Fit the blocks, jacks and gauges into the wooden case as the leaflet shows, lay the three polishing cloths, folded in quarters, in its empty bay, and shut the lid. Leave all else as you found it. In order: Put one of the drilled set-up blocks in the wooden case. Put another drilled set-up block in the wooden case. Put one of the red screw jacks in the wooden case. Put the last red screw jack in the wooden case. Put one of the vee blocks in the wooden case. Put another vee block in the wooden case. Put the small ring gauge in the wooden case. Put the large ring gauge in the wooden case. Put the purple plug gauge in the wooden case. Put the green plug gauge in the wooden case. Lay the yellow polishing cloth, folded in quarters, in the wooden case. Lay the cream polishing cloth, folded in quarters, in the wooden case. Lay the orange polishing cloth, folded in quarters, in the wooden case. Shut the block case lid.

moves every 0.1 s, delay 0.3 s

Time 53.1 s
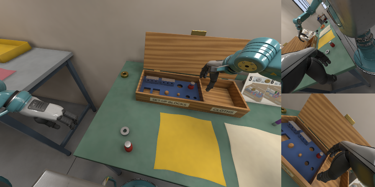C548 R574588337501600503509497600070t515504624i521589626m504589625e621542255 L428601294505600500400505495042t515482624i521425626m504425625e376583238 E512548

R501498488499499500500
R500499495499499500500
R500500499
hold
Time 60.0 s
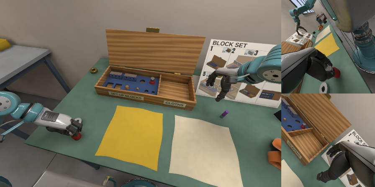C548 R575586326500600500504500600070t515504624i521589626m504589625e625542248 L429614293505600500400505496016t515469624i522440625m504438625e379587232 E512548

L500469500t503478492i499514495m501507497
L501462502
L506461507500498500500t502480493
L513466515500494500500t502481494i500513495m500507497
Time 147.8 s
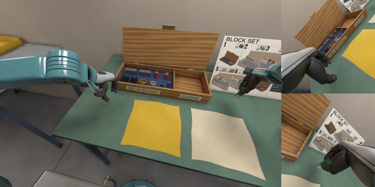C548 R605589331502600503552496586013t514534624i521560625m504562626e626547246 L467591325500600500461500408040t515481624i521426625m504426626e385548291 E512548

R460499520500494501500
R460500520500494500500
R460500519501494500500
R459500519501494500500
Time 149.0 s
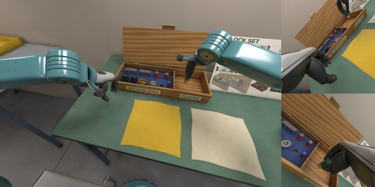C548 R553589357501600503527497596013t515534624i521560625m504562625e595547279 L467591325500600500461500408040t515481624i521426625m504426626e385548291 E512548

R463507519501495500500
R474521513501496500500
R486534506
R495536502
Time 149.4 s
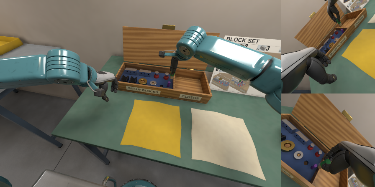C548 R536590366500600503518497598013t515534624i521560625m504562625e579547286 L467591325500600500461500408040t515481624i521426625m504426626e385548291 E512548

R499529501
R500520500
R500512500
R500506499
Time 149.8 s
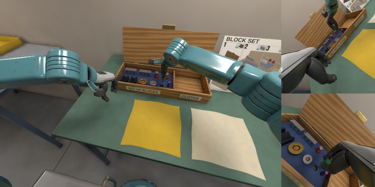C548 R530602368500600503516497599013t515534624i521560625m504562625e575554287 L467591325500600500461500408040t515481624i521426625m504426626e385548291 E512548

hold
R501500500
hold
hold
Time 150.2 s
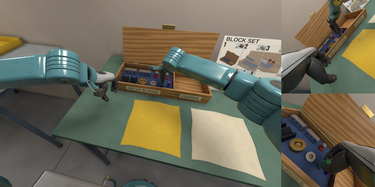C548 R530607368500600504516496599013t515534624i521560625m504562625e575555286 L467591325500600500461500408040t515481624i521426625m504426626e385548291 E512548

R500500500
R500501501
R500503501
R500504500
R500505500
R500505500
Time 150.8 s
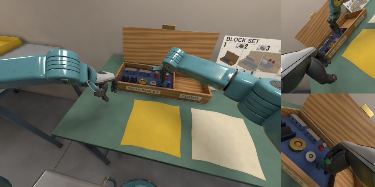C548 R531608368500600504516496599013t515534624i521560625m504562625e574556286 L467591325500600500461500408040t515481624i521426625m504426626e385548291 E512548

R500505500
R500504500
R500504500
R500505500
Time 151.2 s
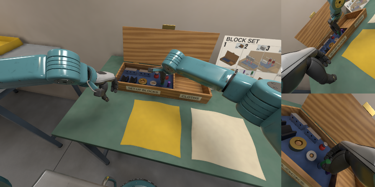C548 R531610368500600504516496599013t515534624i521560625m504562625e574557286 L467591325500600500461500408040t515481624i521426625m504426626e385548291 E512548

R500505500
R500504500
R500503500
R500502500
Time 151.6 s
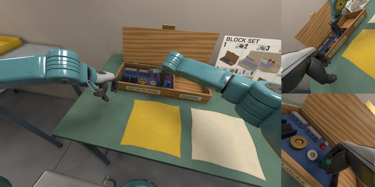C548 R531612368500600504516496599013t515534624i521560625m504562625e574558286 L467591325500600500461500408040t515481624i521426625m504426626e385548291 E512548

hold
hold
Rt501508497i499495498m500496498
Rt499500500i500499500m500500501
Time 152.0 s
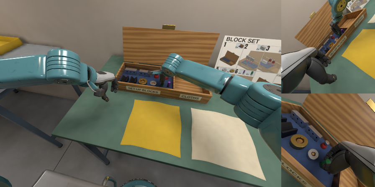C548 R531613369500600504516496599013t515534624i521560625m504562625e574558286 L467591325500600500461500408040t515481624i521426625m504426626e385548291 E512548

Rt500499500i500501500m500501500
Rt500499500i500502500m500502500
Rt500499500i500502500m500502500
Rt500498500i500503500m500503500
Rt500493500i500507500m500506500
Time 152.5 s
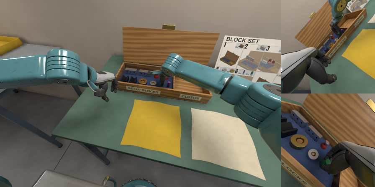C548 R531613369500600504516496599016t515532624i521562625m504563626e574558286 L467591325500600500461500408040t515481624i521426625m504426626e385548291 E512548

Ri500506500m500504499
hold
Rm500501500
hold
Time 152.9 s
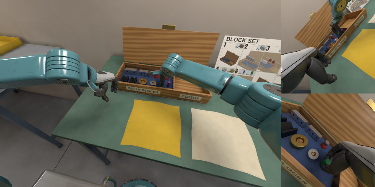C548 R531613368500600504516496599025t515527624i521567625m504568626e574558286 L467591325500600500461500408040t515481624i521426625m504426626e385548291 E512548

hold
R500498500
R500496500
R500491500
R500485500
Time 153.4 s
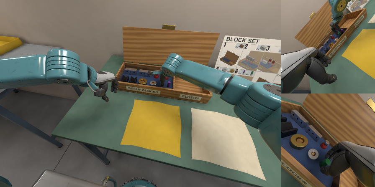C548 R531613368500600504516496599030t515524624i521569625m504569625e574558286 L467591325500600500461500408040t515481624i521426625m504426626e385548291 E512548

R500480500
R500477499
R500480500
R499490500
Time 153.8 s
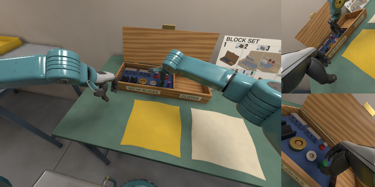C548 R531607368500600504516496599030t515524624i521569625m504570625e575555286 L467591325500600500461500408040t515481624i521426625m504426626e385548291 E512548

hold
hold
hold
R501497496t500494500i500506500m500506500 L502501499t500503500i500497500m500497500
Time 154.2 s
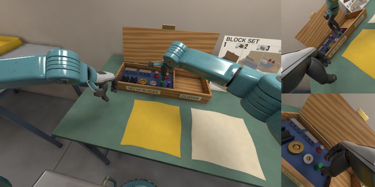C548 R531602368500600504516496599030t515524624i521569625m504570625e575552287 L467591325500600500461500408040t515481624i521426625m504426626e385548291 E512548

R503494491t500492500i500508500m500508500 L505503498500499500500
R505489485 L509505496500498500500
R506487478 L513507494500497500500
R507489469 L517509493500496500500
R509493463499501500500e528501489 L519510492500496500500
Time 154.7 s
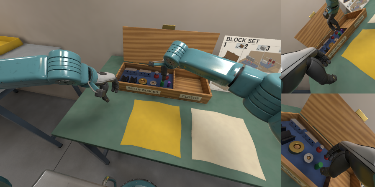C548 R531600366500600504516496599042t515519624i521576625m504576625e579551286 L469592325500600500462500407045t515483624i521424625m504423626e387549293 E512548

R509498459e526505488 L520511491500496500500
R509502458498501500500 L520511491500496500500
R509503458498502500500 L520511492500496500500
R509504458498502499500 L520512492500495500500
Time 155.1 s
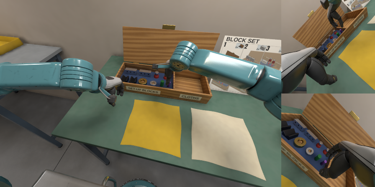C548 R534596352500600504517496599046t515517624i521577625m504577625e591551281 L476596322500600500467500405046t515483624i521423625m504423626e395552300 E512548

R508504458498501499500 L520513492500495500500
R508504458497501500500 L519513492500496500500
R508507459 L516516493500497500500
R507513460498501500500 L513519494500497500500e517511505
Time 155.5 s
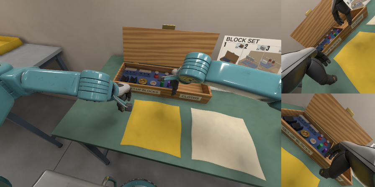C548 R538597334501600503519497598046t515517624i521577625m504577625e600552275 L484601318500600500474500403046t515483624i521423625m504423626e406557306 E512548

R504521464 L508522496e511510502
R501528470499501500500 L505523498
R499534476 L502524499
R498537480 L500524500
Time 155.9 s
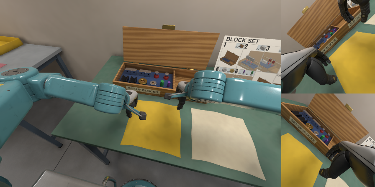C548 R541601317500600501520499598046t515517624i521577625m504577625e607556270 L490608315500600500479500402046t515483624i521423625m504423626e414562308 E512548

R498533485 L500520500
R498526489 L499516500
R498518493 L500511500
R499511496 L500506500
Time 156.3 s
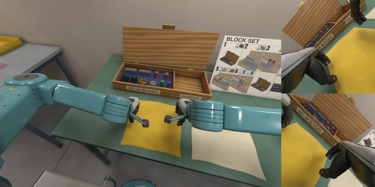C548 R541615307500600500521500598046t515517624i521577625m504577625e607564267 L491618315500600500479500402046t515483624i521423625m504423626e414567306 E512548

R499505498 L500503500
hold
R500500500
hold
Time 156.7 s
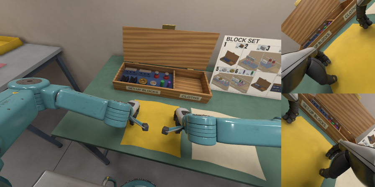C548 R540622304500600500521500598046t515517624i521577625m504577625e607567266 L491622315500600500479500402046t515483624i521423625m504423626e414569305 E512548

hold
R500501500 L500501500
R500502500 L500503500
R500503500 L500504500
R500503500 L500503500
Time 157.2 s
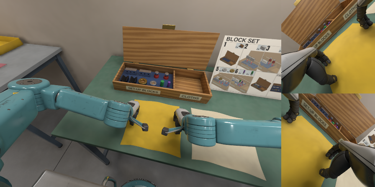C548 R540622304500600500521500598046t515517624i521577625m504577625e607567266 L491622315500600500479500402046t515483624i521423625m504423626e414569305 E512548

R500503500 L500503500
R500504500 L500503500
R500504500 Li500499500
Rt501500500 Lm501499500
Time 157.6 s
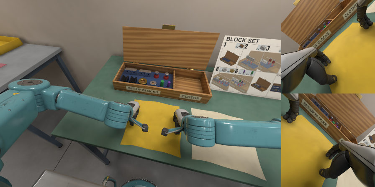C548 R540623305500600500521500598046t515517624i521577625m504577625e607568266 L491623315500600500479500402045t515483624i521424625m504423625e414570305 E512548

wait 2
Rt501505500i500495500m500496500 L500503500t500495500i500505500m500504500
hold
R500503500m500496500 Lt500495500
Rt500504500i500495500m500496500 Lt500496500i500505500m500504500
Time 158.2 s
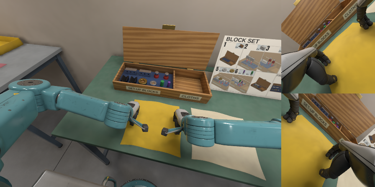C548 R540623305500600500521500598045t515516624i521576625m504576625e607568266 L491623315500600500479501402044t515483624i521424625m505424625e414570305 E512548

R500502500t500504500m500496500 Lt500496500i500505500m500504500
Ri500496500m500496500 Lt500496500i500505500m500504501
Rt500504500i500495500m500496500 Lt500496500i500505500m500504501
R501503499t500504500m500496500 Lt500496500i500505500m500504500
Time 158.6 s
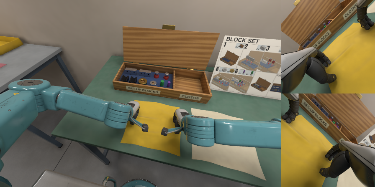C548 R540623305500600500521500598036t515520624i521570625m504571625e607568266 L491623315500600500479500402034t515478624i521430625m504429625e414570305 E512548

Ri500495500m500496500 Lt500496500i500505500m500505500
Rt500504500i500495500m500496500 Lt500495500i500505500m500505500
Rt500504500i500495500m500496500 Lt500495500i500505500m500504500
Rt500504500i500495500m500496500 Lt501495500i500505500m500504500
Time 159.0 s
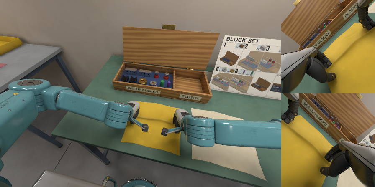C548 R540623305500600500521500598028t515523624i521565625m504566625e607568266 L491623315500600500479500402025t515475624i521435625m504435625e414570305 E512548

Rt500505500i500495500m500496500 Lt501495500i500505500m500504500
Rt500505500i500495500m500496500 Lt500495500i500505500m500504500
Rt500505500i500495500m500496500 Lt500495500i500505500m500504500
Rt500505500i500495500m500496500 Lt500495500i500505500m500504500
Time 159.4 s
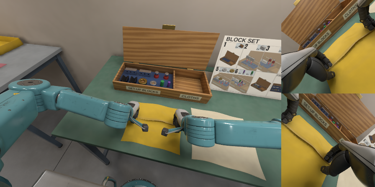C548 R540623305500600500521500598019t515526624i521559625m504561625e607568266 L491623315500600500479500402014t515470625i521441625m505440625e414570305 E512548

R500503500t500505500i500494500m500496500 Lt500494500i500505500m500504501
Rt500505500i500494500m500496501 L500503500t500493499i500506499m500504500
Rt501505500i500494499m500496500 Lt500492499i500506499m500505500
R501503500t501505500i500495498m500495500 L499502500t500492499m500505500
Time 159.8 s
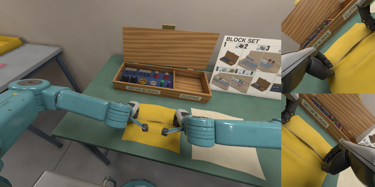C548 R540623305500600500521500598008t515532624i521554626m504556625e607568266 L491623315500600500479500402005t515466625i521447626m505445625e414570305 E512548

Rt500505500m500495500 L499503500t500497499i499501500m500505500
Rt500501500m500495500 Lt500495498i499503499m500501499
Rt501508498i499496499m500498499 Lt502481494i498512496m500505497
R501503500t502522492i498487495m500494496 Lt503468487i498520491m500509495
